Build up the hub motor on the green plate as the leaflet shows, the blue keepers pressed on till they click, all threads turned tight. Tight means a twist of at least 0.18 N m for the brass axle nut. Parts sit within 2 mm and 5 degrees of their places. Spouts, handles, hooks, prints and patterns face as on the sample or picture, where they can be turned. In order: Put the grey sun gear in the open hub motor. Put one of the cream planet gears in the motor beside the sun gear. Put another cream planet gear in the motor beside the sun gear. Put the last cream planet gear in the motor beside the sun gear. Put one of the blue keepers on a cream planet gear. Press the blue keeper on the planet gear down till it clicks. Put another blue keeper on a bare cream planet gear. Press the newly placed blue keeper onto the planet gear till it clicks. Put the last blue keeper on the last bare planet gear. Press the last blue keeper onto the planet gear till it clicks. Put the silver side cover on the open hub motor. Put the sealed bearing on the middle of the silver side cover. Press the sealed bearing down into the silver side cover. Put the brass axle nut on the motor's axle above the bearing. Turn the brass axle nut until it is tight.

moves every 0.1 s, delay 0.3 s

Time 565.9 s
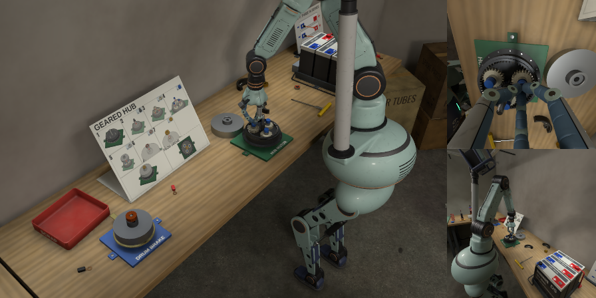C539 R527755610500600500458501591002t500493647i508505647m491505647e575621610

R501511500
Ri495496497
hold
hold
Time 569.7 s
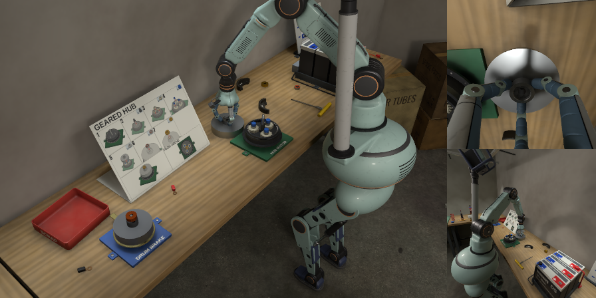C539 R500769630501600500469500595037t500474646i523513646m477513646e555641620

Rm532481478
hold
hold
hold
R500492500
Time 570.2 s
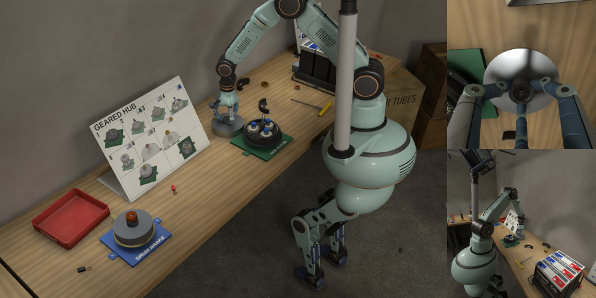C539 R500769630501600500469500595034t500475644i522512645m478512645e554641620

R500485500
R500475500
R501466499
R506458496
R512453492500499500500
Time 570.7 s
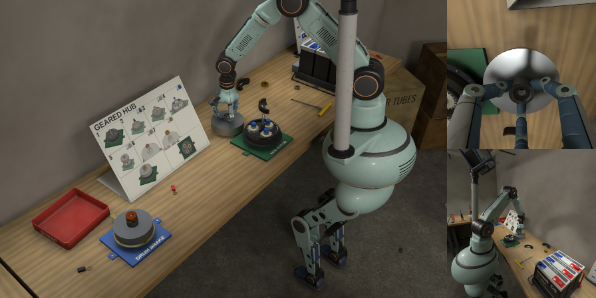C539 R500766630500600500469500595034t500475644i522512645m478512645e556639620

R518454488
R524457484500498500500
R529462481500497500500
R533466478500497499500
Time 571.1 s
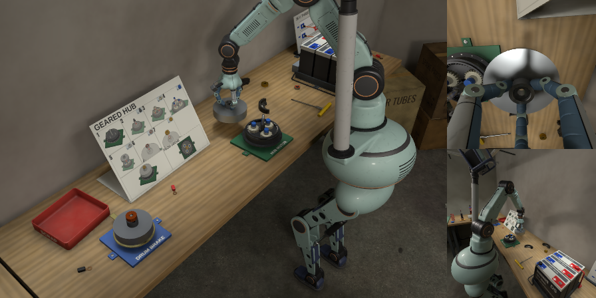C539 R504746628500600500469500595034t500475644i522512645m478512645e566629617

R536472477500497499500
R537478476499496499500
R536487476499495499500
R532497479500496500500
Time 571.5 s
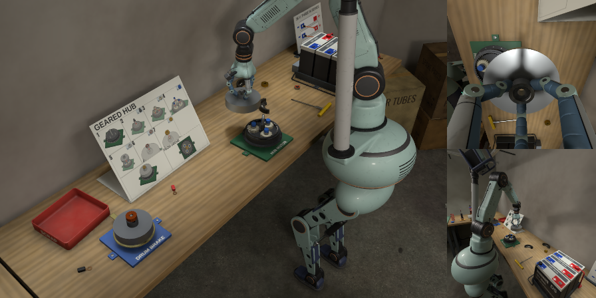C539 R517731620500600501465499594034t500475644i522512645m478512645e584617611

R523507485500497500500i467482478m531480478
R515514490499498499500
R507514495
R502510498
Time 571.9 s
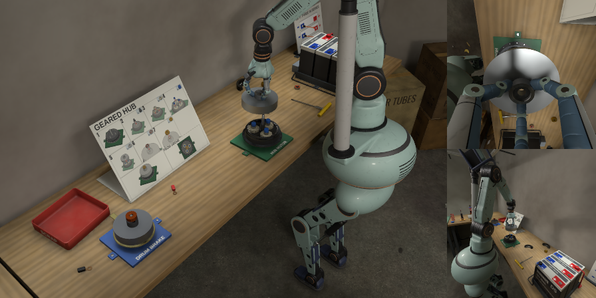C539 R533727610499600501459499591034t500475644i522512645m478512645e600611607

R501505500
hold
R500499500
hold
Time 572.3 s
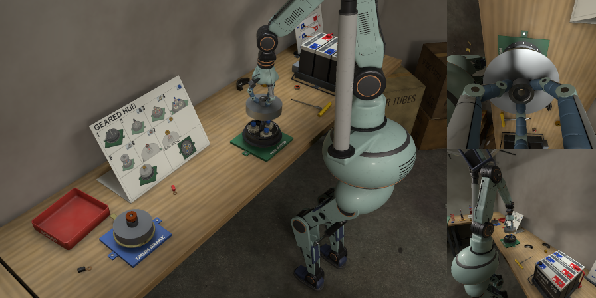C539 R535732609500600500458500591034t500475644i521512645m478512645e599611607

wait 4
R500500500
hold
hold
Ri469481479
hold
R500500500
R500505500
R500511500
R500518500501500501500
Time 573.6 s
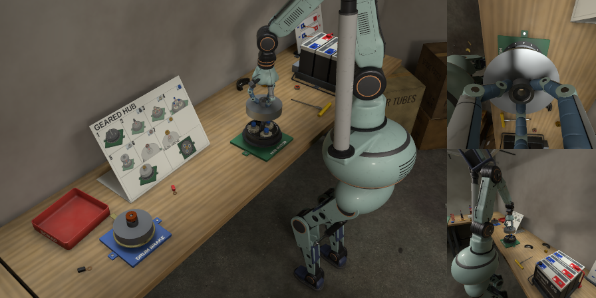C539 R536733609500600500458500591034t500475644i522512645m478512645e598611607

R500523500
R500521500
R500516501
R500513501
